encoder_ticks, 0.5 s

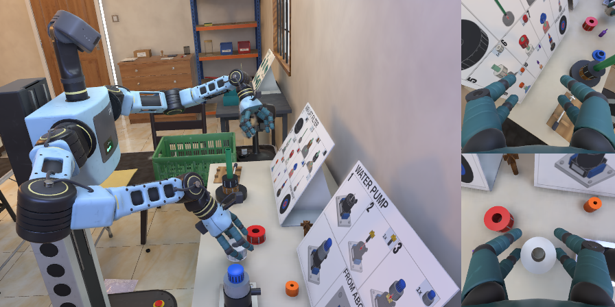R joints 100 81 -117 125 53 -51 143, 490 -303 863, 56 5 -83, 9 -100 0, 48, tips 19 -32 131, 19 32 131, -19 34 132, -19 -34 131. L joints 67 42 -47 75 -90 81 -130, 617 196 984, 26 -55 -79, -90 -44 0, 66, tips 18 41 131, 19 -41 131, -19 -41 131, -19 41 131. Torso joints 644. Base. Camera 450 -1060 1451, 4 91 -40, 100 -7 -7
3186,2969,711,3474,2655,1472,3675,48,19,-32,131,19,32,131,-19,34,132,-19,-34,131,2811,2521,1516,2897,1020,2974,574,66,18,41,131,19,-41,131,-19,-41,131,-19,41,131,644,0,0,2048

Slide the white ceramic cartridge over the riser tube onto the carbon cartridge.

3211,2960,736,3495,2700,1437,3653,48,19,-32,131,19,32,131,-19,27,130,-19,-27,130,2811,2521,1516,2897,1020,2974,574,67,18,42,131,19,-42,131,-19,-41,132,-19,41,131,644,0,0,2048
